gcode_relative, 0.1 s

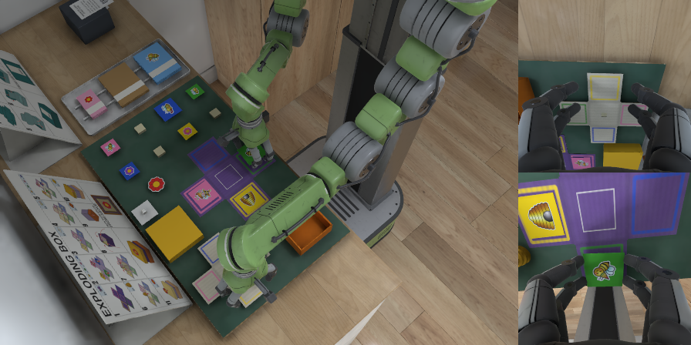R 341 -40 918, 0 0 -100, -7 -100 0, 55, tips 19 -36 146, 18 35 146, -18 35 146, -18 -36 147. L 574 230 931, 0 0 -100, 100 0 0, 76, tips 18 46 147, 18 -46 147, -18 -46 147, -18 46 147. Base. Camera 727 509 2085, -27 -37 -89, -77 64 -3

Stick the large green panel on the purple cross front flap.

T1 G91 G1 X0.0 Y0.0 Z0.0 A0.0 B0.0 C0.0 S39.8
